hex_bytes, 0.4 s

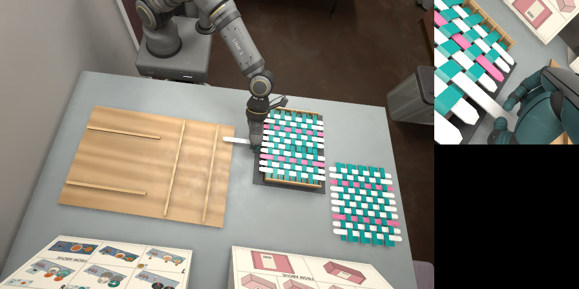R 157 662 236, 8 100 1, -13 2 -99, 5, tips 14 26 90, 15 50 91, 5 37 56. Base. Camera 690, 4 94 33, 100 -5 0

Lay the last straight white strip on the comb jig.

80F803801800800800FFF800800800800800800800800800800800800
